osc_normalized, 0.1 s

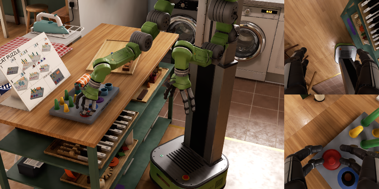R 739 -48 45, 48 -6 -88, -12 -99 0, 38, tips 18 -27 131, 18 27 131, -18 27 130, -18 -27 131. L 424 310 175, 0 0 -100, 0 -100 0, 126, tips 18 74 147, 18 -74 147, -18 -74 147, -18 74 147. Base. Camera 1307 1260 1016, -49 -69 -53, -82 58 1

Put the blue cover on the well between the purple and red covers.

[0.000, 0.000, 0.025, 0.000, 0.000, 0.000, 0.40, 0.000, 0.000, 0.000, 0.000, 0.000, 0.000, 0.000, 0.000, 0.000, 0.000, 0.000, 0.000, 0.000, 0.000, 0.000, 0.000, 0.000, 0.000, -1.00, 0.000, 0.000, 0.000, 0.000, 0.000, 0.000, 0.000, 0.000, 0.000, 0.000, 0.000, 0.000, 0.000, 0.000, 0.000]
